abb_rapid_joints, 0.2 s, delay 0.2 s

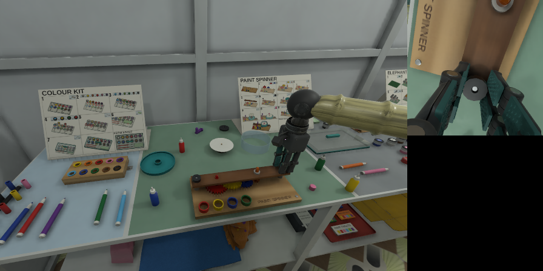R joints 149 75 40 127 -74 -89 138, 538 -400 875, 0 0 -100, 100 -4 0, 26. Torso joints 435. Base. Camera 137 -20 1305, 82 -18 -54, -21 -98 0
MoveAbsJ [149.1,74.7,40.4,126.6,-74.4,-88.8,137.7], vmax, fine, tool0;
g_MoveTo 26.4;
Set_torso [435.4];
Set_base [0.0,0.0,0.0];

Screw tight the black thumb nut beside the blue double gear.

MoveAbsJ [149.0,74.7,40.6,126.6,-74.4,-88.8,148.8], vmax, fine, tool0;
g_MoveTo 38.6;
